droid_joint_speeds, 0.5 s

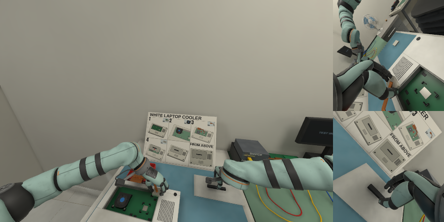R joints 100 60 -105 108 -148 67 -102, 560 -185 48, 1 0 -100, 99 -14 1, 24, tips 13 21 104, 18 58 105, 3 57 105. L joints 69 52 -55 100 120 -74 -24, 482 75 80, 9 -3 -100, 13 99 -2, 25, tips 12 -18 104, 18 -55 105, 4 -56 105. Torso joints 227. Base. Camera 168 8 541, 93 8 -35, 8 -100 -1

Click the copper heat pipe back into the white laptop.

[0.00, 0.00, 0.00, -0.01, 0.00, 0.00, 0.00, 0.71, 0.000, 0.000, 0.000, 0.000, 0.000, 0.000, 0.000, 0.000, 0.000, -0.24, 0.27, 0.04, 0.23, 0.00, 0.11, -0.16, 0.88, 0.000, 0.000, 0.000, 0.000, 0.000, 0.000, 0.000, 0.000, 0.000, 0.000, 0.000, 0.000, 0.000]
